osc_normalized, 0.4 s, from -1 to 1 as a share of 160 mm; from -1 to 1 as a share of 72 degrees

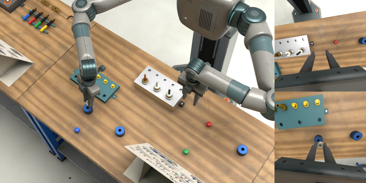R 731 -219 96, 18 -5 -98, 25 97 0, 27. L 453 188 163, 1 0 -100, 0 100 0, 48. Base. Camera 1227 569 1701, -37 -34 -86, -62 78 -4

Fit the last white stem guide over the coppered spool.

[-0.575, 0.275, 0.170, -0.001, 0.000, 0.260, 0.74, 0.000, 0.000, 0.000, 0.000, 0.000, 0.000, 0.25, 0.000, 0.000, 0.000]
